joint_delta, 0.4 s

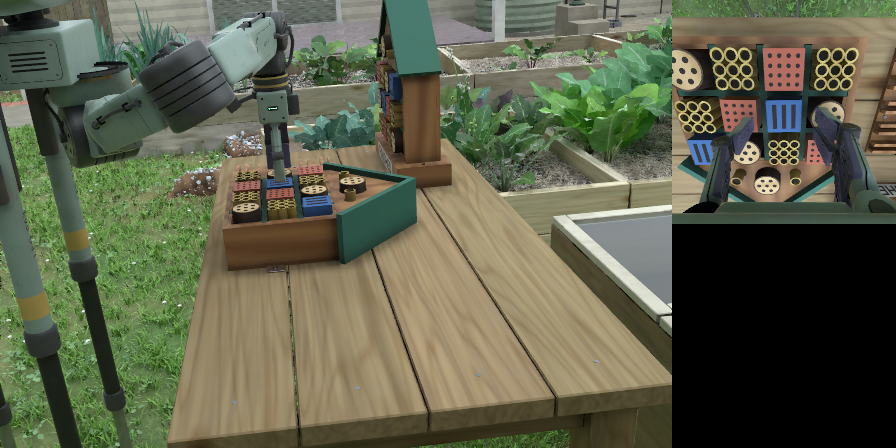R joints 61 106 -70 137 115 -91 79, 521 63 125, 0 0 -100, 0 100 0, 76. Torso joints 619. Base. Camera 539 -1194 505, 6 93 -37, 99 -9 -7

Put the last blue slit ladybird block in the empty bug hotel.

R501539591441588443482500 B500500500
